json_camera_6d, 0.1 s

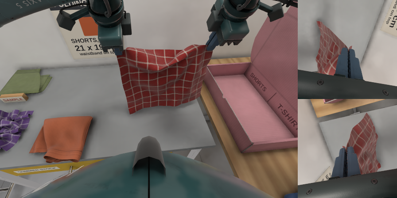R 190 -166 440, -3 26 96, 9 96 -26, 4. L -90 -144 418, -4 26 97, -9 -96 25, 2. Base. Head 0 50. Camera 1313, 0 -64 -76
{"right": {"position": [0.190, -0.166, 0.440], "rotation": [0.996, -0.080, 0.050, 0.090, 0.961, -0.260], "gripper": 0.004}, "left": {"position": [-0.090, -0.144, 0.418], "rotation": [-0.995, 0.078, -0.064, -0.091, -0.963, 0.254], "gripper": 0.002}, "base": [0.000, 0.000, 0.000], "head": [0.000, 0.871]}

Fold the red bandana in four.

{"right": {"position": [0.190, -0.166, 0.440], "rotation": [0.996, -0.080, 0.050, 0.090, 0.962, -0.259], "gripper": 0.004}, "left": {"position": [-0.090, -0.144, 0.418], "rotation": [-0.995, 0.078, -0.064, -0.091, -0.963, 0.253], "gripper": 0.003}, "base": [0.000, 0.000, 0.000], "head": [0.000, 0.871]}
